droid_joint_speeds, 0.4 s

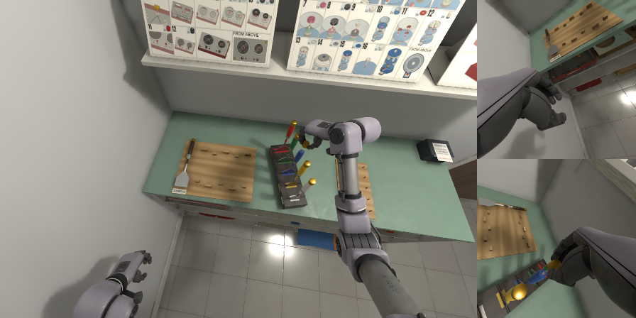R joints 22 18 102 37 -89 -21, 560 -312 368, 0 1 -100, 86 51 0, 16, tips 15 32 124, 22 62 125, 5 64 125, -12 42 56, -28 41 51. L joints -50 28 132 10 -55 20, 195 337 214, -21 0 -98, -98 4 21, 26, tips 15 -26 124, 22 -68 126, 5 -68 126, -11 -40 66, -27 -38 59. Torso joints 761. Base. Camera 222 -7 993, 44 -5 -90, -11 -99 0

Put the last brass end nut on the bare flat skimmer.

[-0.03, -0.01, 0.01, -0.04, 0.03, -0.02, 0.98, 0.000, 0.000, 0.000, 0.000, 0.000, 0.000, 0.000, 0.000, 0.000, 0.000, 0.000, 0.000, 0.000, 0.000, 0.000, 0.00, 0.00, 0.00, 0.00, 0.00, 0.00, 0.72, 0.000, 0.000, 0.000, 0.000, 0.000, 0.000, 0.000, 0.000, 0.000, 0.000, 0.000, 0.000, 0.000, 0.000, 0.000, 0.000, 0.000, 0.000, 0.000]
